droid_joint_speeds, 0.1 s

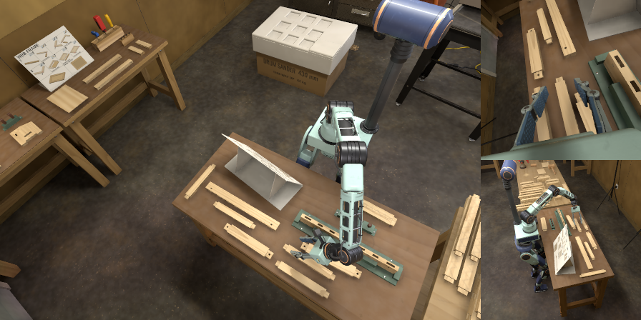R joints -23 61 4 73 -41 72 -35, 577 90 100, 0 -63 -78, -99 9 -8, 65. Torso joints 362. Base. Camera 943 177 1353, -42 -37 -83, -53 84 -11

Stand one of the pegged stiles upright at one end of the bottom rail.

[0.21, 0.18, -0.15, -0.21, -0.16, 0.03, -0.38, 0.53, 0.000, 0.000, 0.000, 0.00]
